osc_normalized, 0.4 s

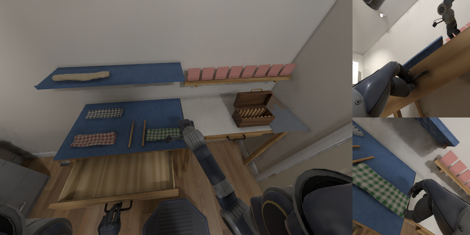R 496 -80 873, 25 1 -97, 97 4 25, 41, tips 15 19 124, 23 74 126, 6 74 125, -10 40 66, -22 39 60. L 192 267 726, 96 0 -26, -26 0 -96, 0, tips 15 -45 122, 24 -48 125, 5 -45 122, -10 -43 56, -22 -42 51. Base. Head -6 49. Camera 110 -7 1443, 66 -7 -75, -10 -100 0

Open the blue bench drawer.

[0.000, 0.000, 0.000, 0.000, 0.000, 0.000, 0.14, 0.000, 0.000, 0.000, 0.000, 0.000, 0.000, 0.000, 0.000, 0.000, 0.000, 0.000, 0.000, 0.000, 0.000, 0.000, -0.053, 0.001, -0.005, 0.000, 0.000, 0.000, 1.00, 0.000, 0.000, 0.000, 0.000, 0.000, 0.000, 0.000, 0.000, 0.000, 0.000, 0.000, 0.000, 0.000, 0.000, 0.000, 0.000, 0.000, 0.000, 0.000, 0.000]
